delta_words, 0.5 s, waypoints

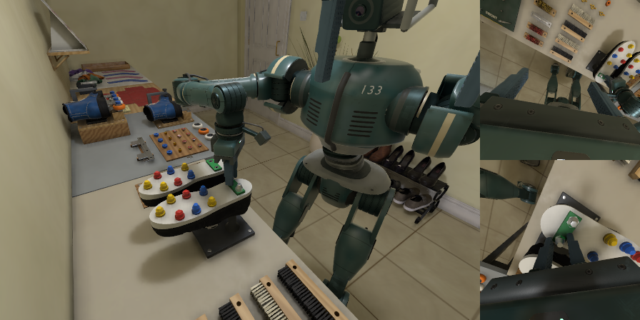R -20 354 500, 1 100 0, -25 1 -97, 26. L 136 46 225, 0 100 0, -74 0 68, 110. Base. Camera 527, 0 52 86, 100 -1 0

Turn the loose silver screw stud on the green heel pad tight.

R down 1 tipnear 1 ccw 61 L right 0
